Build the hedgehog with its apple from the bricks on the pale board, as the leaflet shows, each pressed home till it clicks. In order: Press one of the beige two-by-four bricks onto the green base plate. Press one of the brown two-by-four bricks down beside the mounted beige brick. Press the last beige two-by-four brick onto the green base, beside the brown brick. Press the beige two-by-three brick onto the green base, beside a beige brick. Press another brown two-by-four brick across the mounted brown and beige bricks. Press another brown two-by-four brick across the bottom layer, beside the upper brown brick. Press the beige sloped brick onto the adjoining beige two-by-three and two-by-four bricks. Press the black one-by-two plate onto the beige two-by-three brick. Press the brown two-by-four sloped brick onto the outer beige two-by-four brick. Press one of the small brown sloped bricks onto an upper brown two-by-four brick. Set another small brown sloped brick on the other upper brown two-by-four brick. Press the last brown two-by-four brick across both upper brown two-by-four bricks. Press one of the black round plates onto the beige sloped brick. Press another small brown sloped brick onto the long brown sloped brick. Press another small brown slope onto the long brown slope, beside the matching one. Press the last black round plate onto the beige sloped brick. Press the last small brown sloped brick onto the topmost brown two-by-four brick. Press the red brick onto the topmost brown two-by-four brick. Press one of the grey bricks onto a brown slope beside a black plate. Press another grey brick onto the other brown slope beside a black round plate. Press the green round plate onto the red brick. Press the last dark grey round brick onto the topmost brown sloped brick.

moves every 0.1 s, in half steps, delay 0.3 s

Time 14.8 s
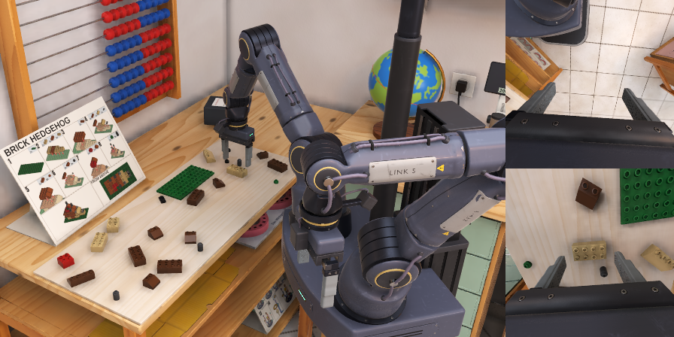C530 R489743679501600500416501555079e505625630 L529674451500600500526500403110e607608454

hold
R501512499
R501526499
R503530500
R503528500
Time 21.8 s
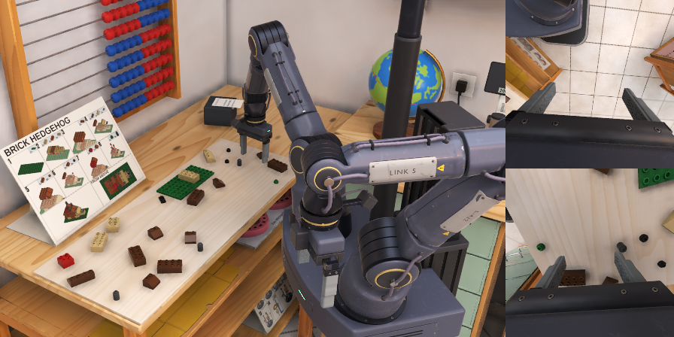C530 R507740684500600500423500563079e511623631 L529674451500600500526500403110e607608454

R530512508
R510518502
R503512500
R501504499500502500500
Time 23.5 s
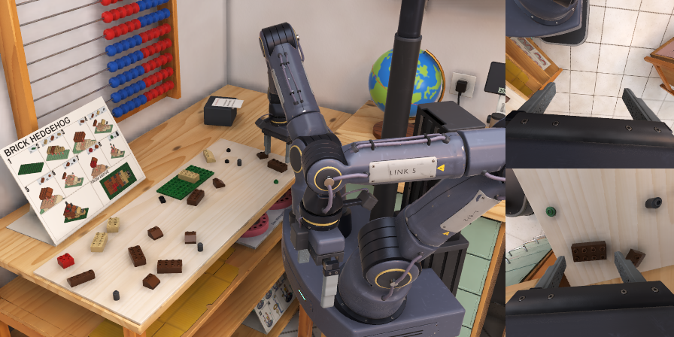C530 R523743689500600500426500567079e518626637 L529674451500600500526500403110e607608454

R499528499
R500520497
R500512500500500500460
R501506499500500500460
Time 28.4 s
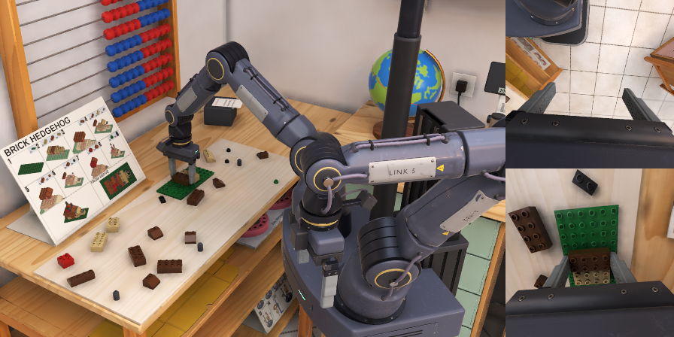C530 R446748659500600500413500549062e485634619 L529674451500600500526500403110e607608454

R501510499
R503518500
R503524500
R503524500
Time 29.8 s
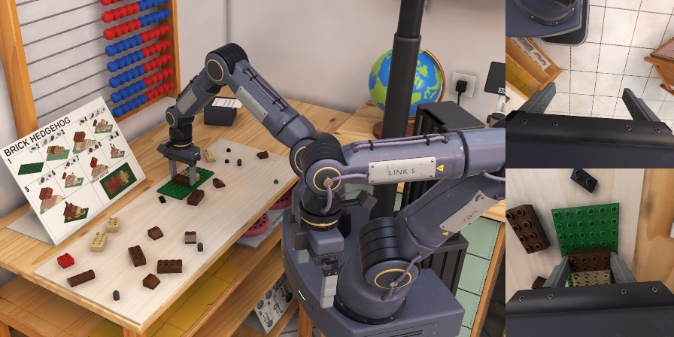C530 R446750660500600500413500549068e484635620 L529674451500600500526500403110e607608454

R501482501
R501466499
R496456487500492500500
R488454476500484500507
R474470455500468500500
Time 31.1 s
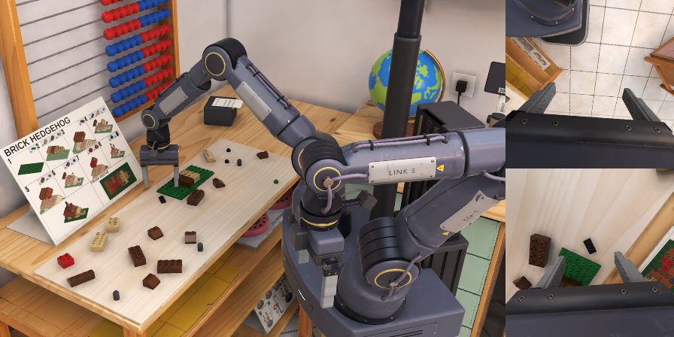C530 R431740634500600500401500487079e483629609 L529674450500600500526500403110e607608454

R440498397500426500500
R438498394499424501500
R439498395499424501500
R446500405500430500500
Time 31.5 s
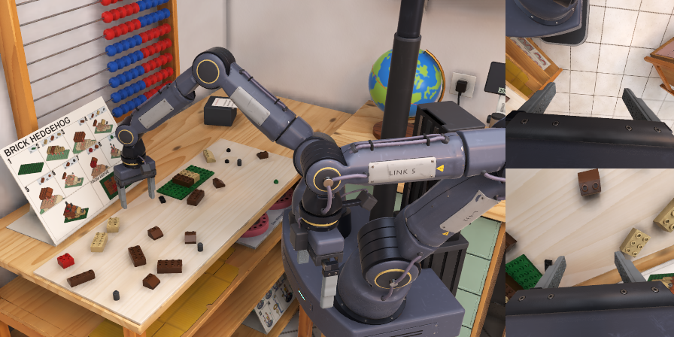C530 R417740611501600500425501434079e477632602 L529674450500600500526500403110e607608454

R450500415500438500500
R462500437500454500500
R476502457499468501500
R488510478499484501500
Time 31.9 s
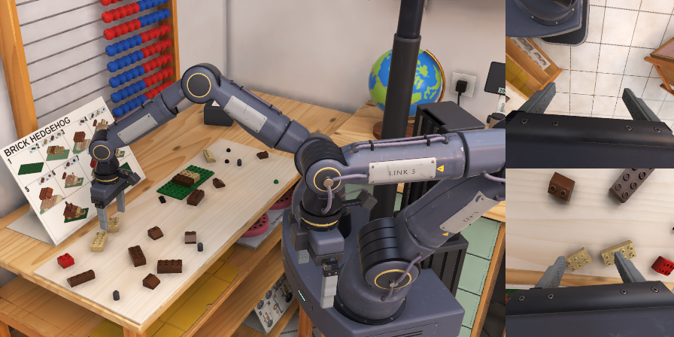C530 R403740589500600500473500404079e469640594 L529674450500600500526500403110e607608454

R497518491
R503512500500500500500
hold
R501498501
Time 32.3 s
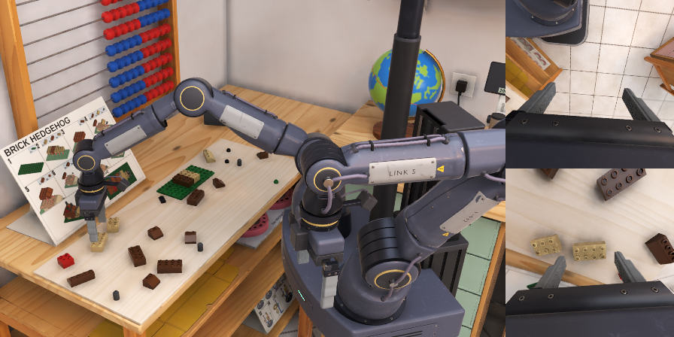C530 R397742578500600500499500400079e465646589 L529674450500600500526500403110e607608454

hold
R500502500
R501512501
R501526501501502501500
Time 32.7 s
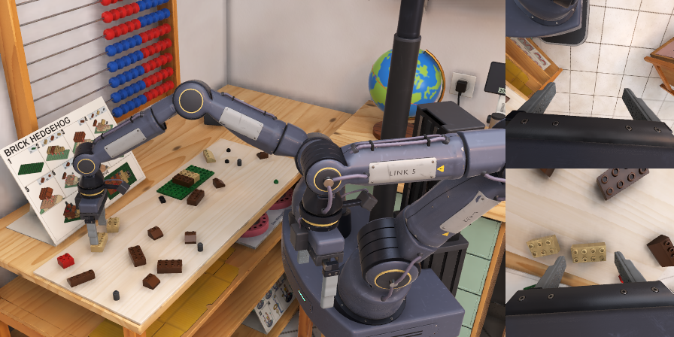C530 R397743578500600500499500400079e465647589 L529674450500600500526500403110e607608454

R501530501
R501528501
R501520501
R501512499499500501460
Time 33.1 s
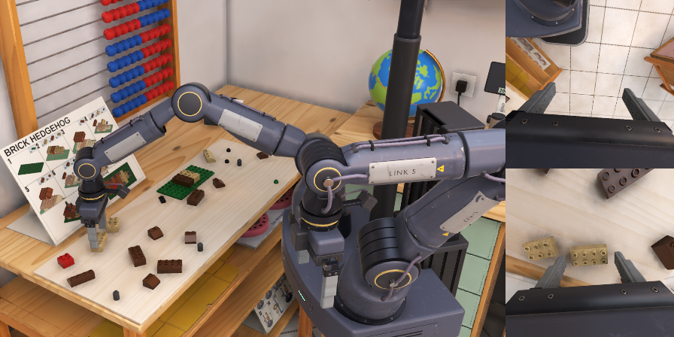C530 R397748578500600501498501400079e464649589 L529674450500600500526500403110e607608454

R501504499499500501460
R503500500500500500460
hold
R500498500500500500460
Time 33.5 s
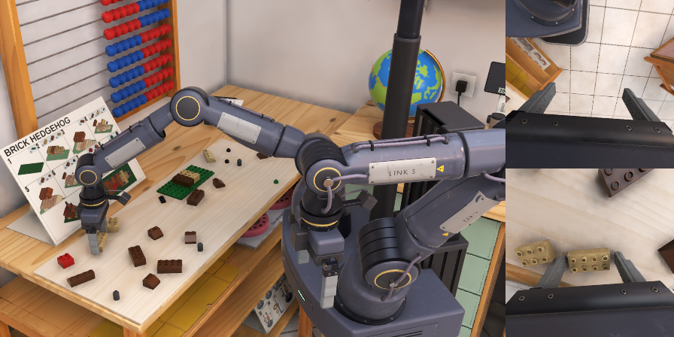C530 R397752579500600500498500400079e463652589 L529674450500600500526500403110e607608454

R500498500500500500460
R503496500500500500490
R503480500500500500490
R501462501500500500490
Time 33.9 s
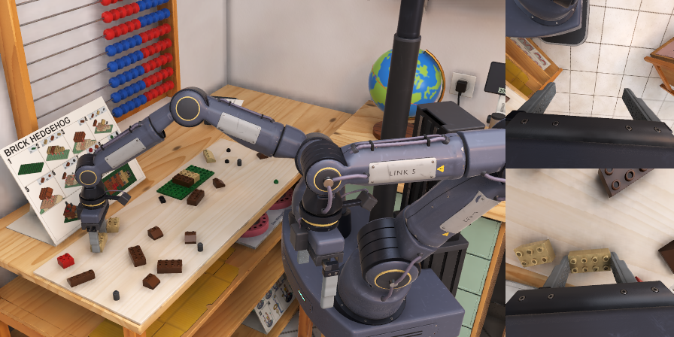C530 R397752579500600500498500400062e463652589 L529674450500600500526500403110e607608454

R508444512500496500500
R518438524500490500500
R533456549500480500500
R546478572500470500500
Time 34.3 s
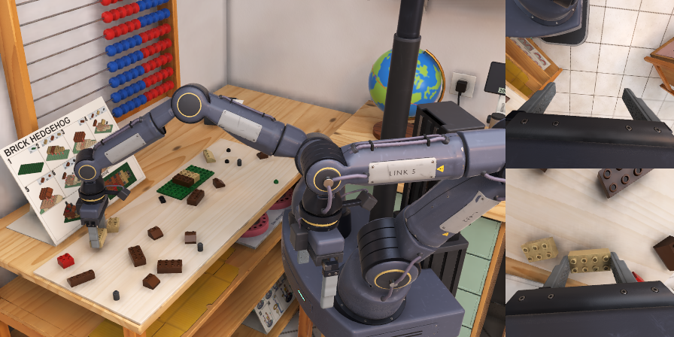C530 R397746579500600500498500400062e464650589 L529674450500600500526500403110e607608454

R557494592499460499500
R565498603499456499500
R568498609500454500500
R568498609500454500500
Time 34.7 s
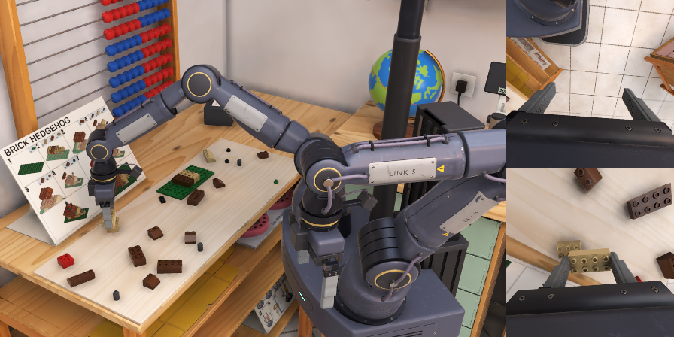C530 R404739591500600500516500401062e470640596 L529674450500600500526500403110e607608454

R568498609500454500500
R568498606500456500500
R568498606501456499500
R567498605501456499500
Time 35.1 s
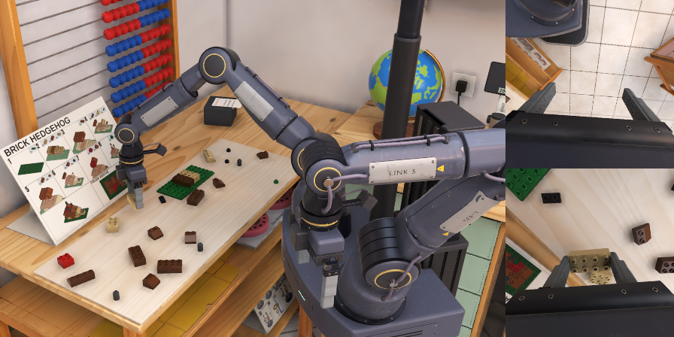C530 R419739615500600500549500413062e480634612 L529674450500600500526500403110e607608454

R563498601500456500500
R560498592500460500500
R545500568500470500500
R531502547501480501500
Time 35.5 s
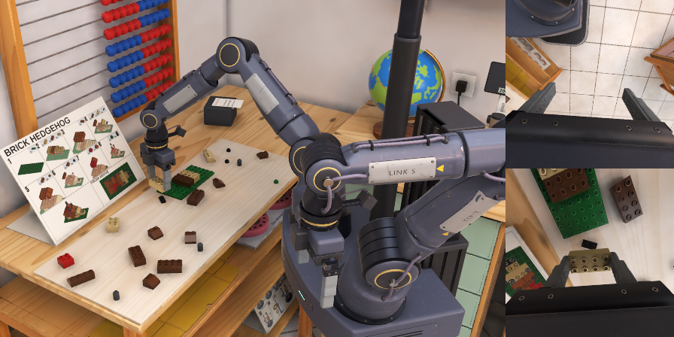C530 R433739638500600500575500434062e491631624 L529674450500600500526500403110e607608454

R515510522501490501500
R507516507
R503512500
hold
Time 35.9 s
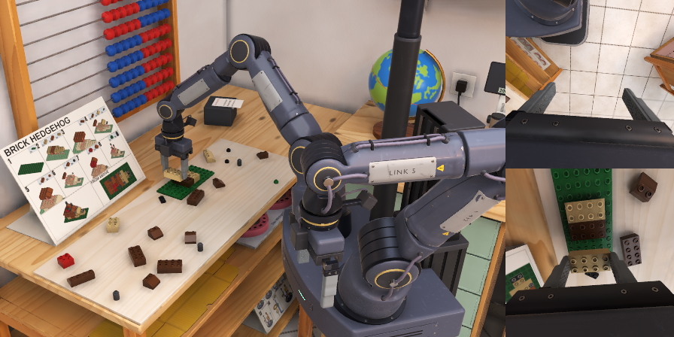C530 R442739652500600500587500450062e499631631 L529674451500600500526500403110e607608454

R501500499
hold
hold
hold
R503504500
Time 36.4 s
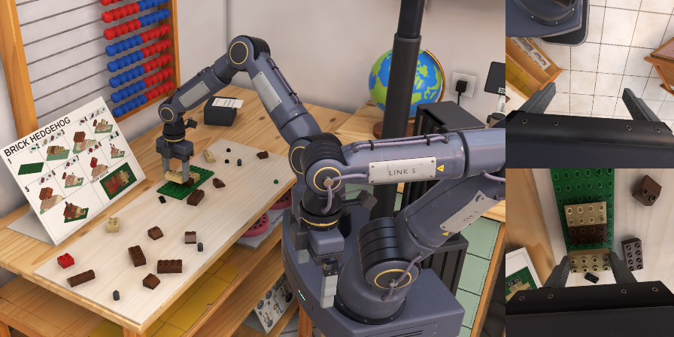C530 R442742652500600500587500450062e498633632 L529674451500600500526500403110e607608454

R504512502e501510510
R504516502
R503518500500498500500
R501518499
R501518499500500500500
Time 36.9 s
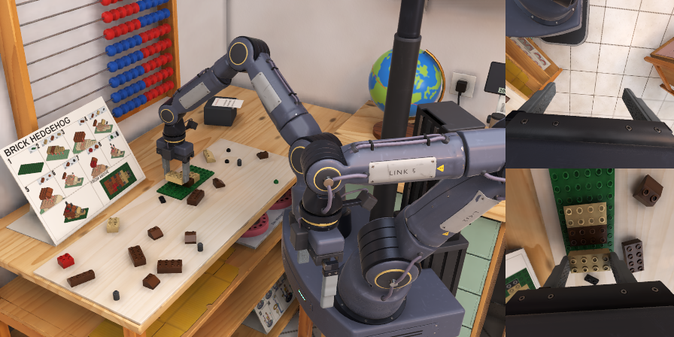C530 R442743652500600500587500450062e498634633 L529674450500600500526500403110e607608454

R503512503
R504506504
R504504504
R503504500
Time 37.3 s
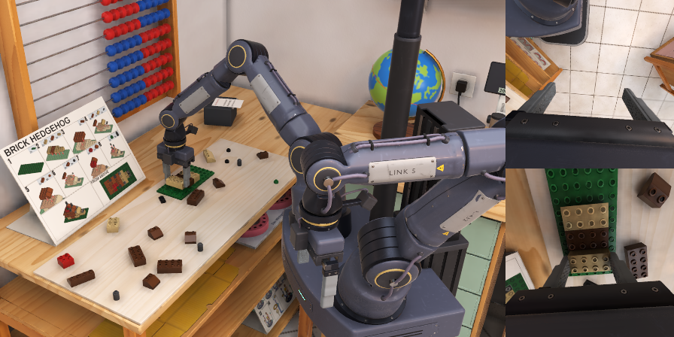C530 R442748652500600500587500451062e497636634 L529674451500600500526500403110e607608454

R503508500
R501510499
R501518499
R501524499
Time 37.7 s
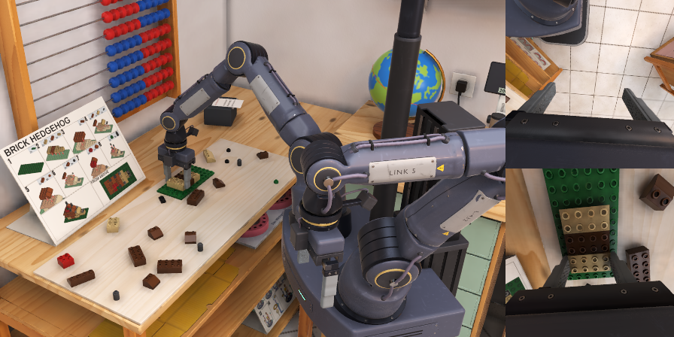C530 R443749653500600500587500451062e497637634 L529674451500600500526500403110e607608454

R501524499
hold
hold
R501510499
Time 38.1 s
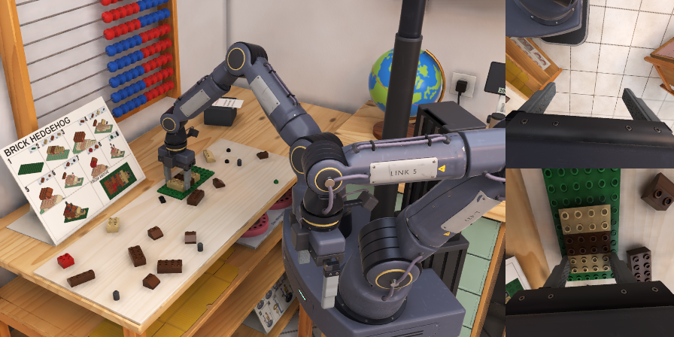C530 R443750653500600500587500451062e497638635 L529674450500600500526500403110e607608454

R501500499500500500510
hold
R501498499
hold
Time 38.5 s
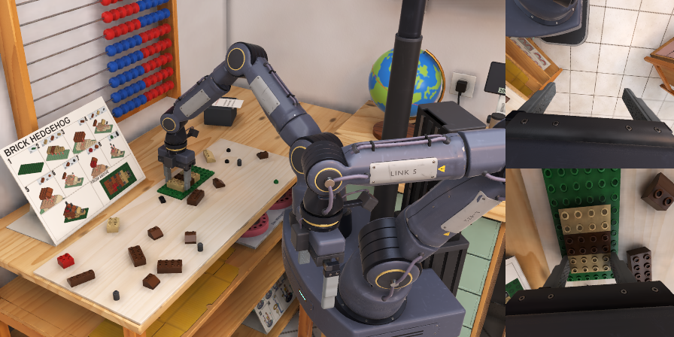C530 R443750653500600500587500451062e497638634 L529674450500600500526500403110e607608454

R503494500
R503482500
R500468497
R495456489500498500500
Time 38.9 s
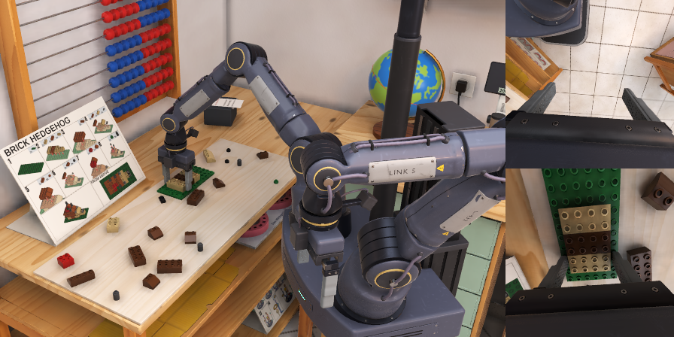C530 R443750653500600500587500451072e497638634 L529674451500600500526500403110e607608454

R485452478500494500475
R471466458500486500500
R455486438500480500500
R443500419499474499500
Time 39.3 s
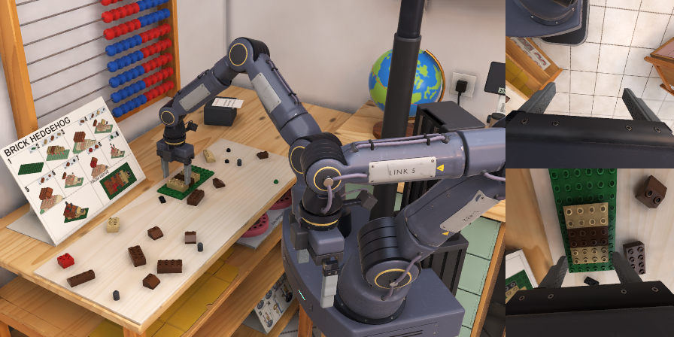C530 R442743652500600500588500452072e498634633 L529674451500600500526500403110e607608454

R433500406500470500500
R429498402500468500500
R429498402500468500500
R429498402500468500500
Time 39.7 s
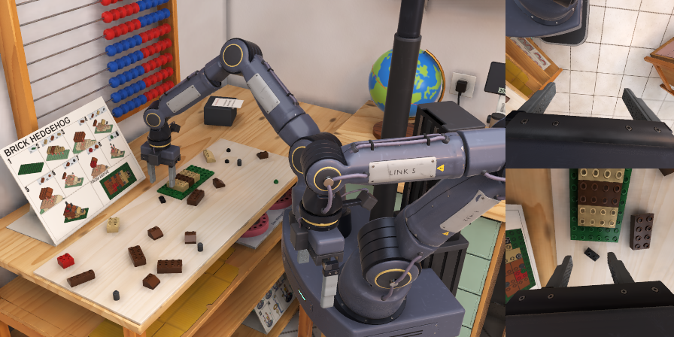C530 R431741637500600500594500467050e493634628 L529674451500600500526500403110e607608454

R430498403501470501500
R434498408500472503500
R444498421499474501500
R456500439500480500500
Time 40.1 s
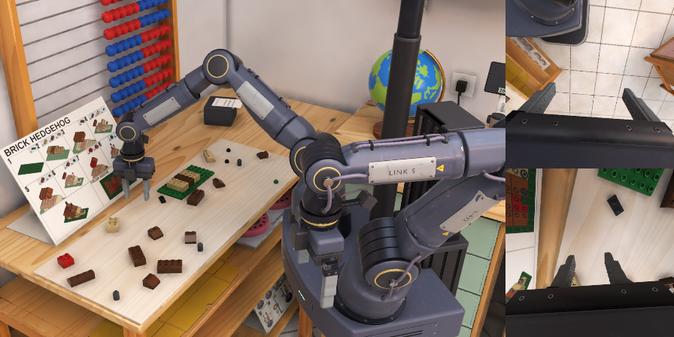C530 R415740616501600500600499491047e482639620 L529674450500600500526500403110e607608454

R471504458500486500500
R488510481
R497516494
R500512500
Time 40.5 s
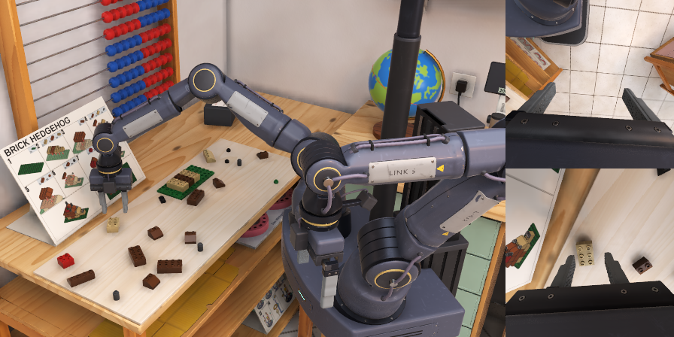C530 R403741601500600500600499508047e473646611 L529674450500600500526500403110e607608454

hold
hold
hold
R503512500
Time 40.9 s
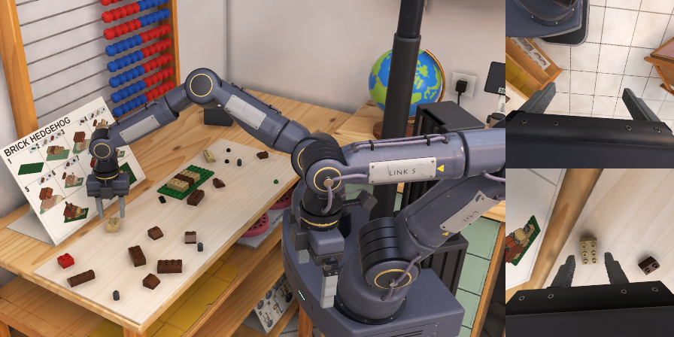C530 R402744599500600500600500510047e471648610 L529674450500600500526500403110e607608454

R501526501501498501500
R501530501
R503528500500500500500
R503520500
R500512500500500500460
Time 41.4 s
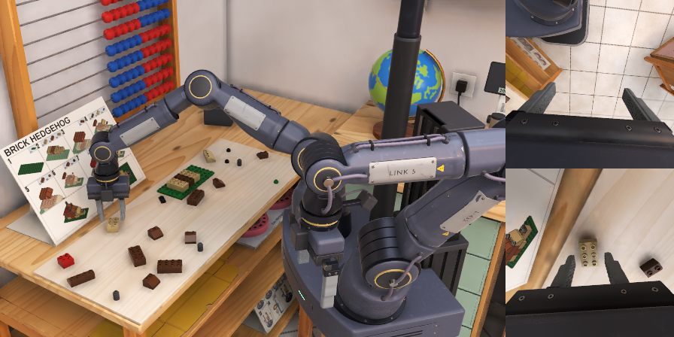C530 R402746599500600500599500510047e470650609 L529674450500600500526500403110e607608454

R500504500500500500460
R501500499500500500460
hold
R503498500500500500467
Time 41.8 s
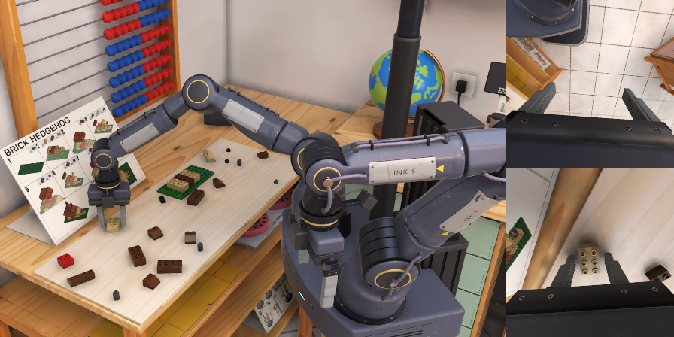C530 R402751599500600500599500510047e469653609 L529674450500600500526500403110e607608454

R503498500
R503496500
R501482499
R503466500
R508446509499502501500e518470513
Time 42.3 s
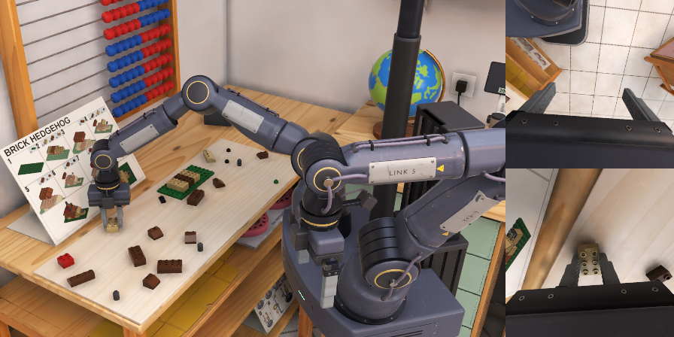C530 R402752599500600500599499510030e469653609 L529674450500600500526500403110e607608454

R516436520500504500500e526460519
R530452543500510500500
R545478562500514500500
R559492582500518500500
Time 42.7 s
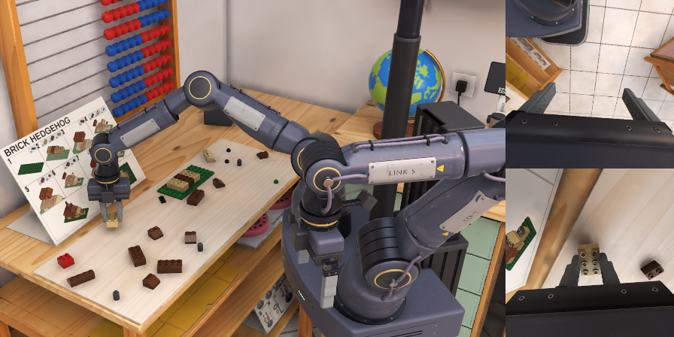C530 R403745600500600500600500510030e471649610 L529674450500600500526500403110e607608454

R566496592500522500500
R571498601500524500500
R571498601500522500500
R571498601500522500500
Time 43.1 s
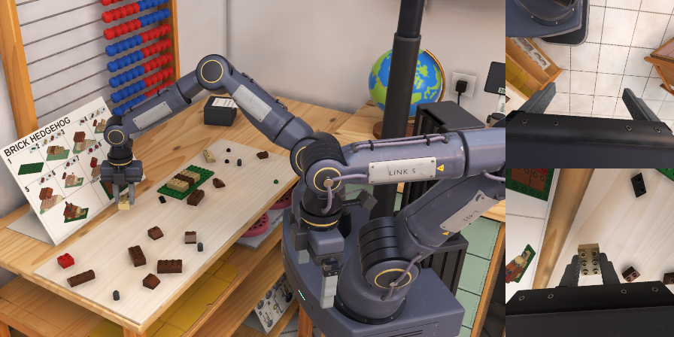C530 R411739612500600500600500500030e479641618 L529674450500600500526500403110e607608454

R571498598500522500500
R571498598500522500500
R572498599500524500500
R572498602501524499500
